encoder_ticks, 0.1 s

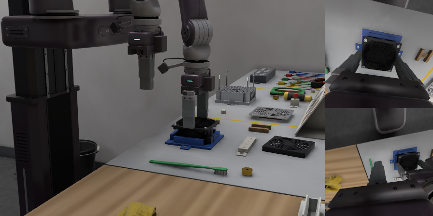R joints 0 7 47 116 -1 10 0, 309 -192 989, -1 0 -100, -1 100 0, 0. L joints -37 50 29 82 0 19 37, 385 -56 881, 0 0 -100, 1 100 0, 94. Torso joints 827. Base. Camera 735 -1071 1163, -39 89 -23, 92 40 0
2052,2126,2581,3372,2042,2163,2047,0,1626,2614,2379,2982,2043,2261,2470,94,827,0,0,2048

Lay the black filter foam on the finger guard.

2052,2125,2582,3373,2043,2163,2046,0,1627,2615,2380,2981,2047,2260,2465,94,827,0,0,2048
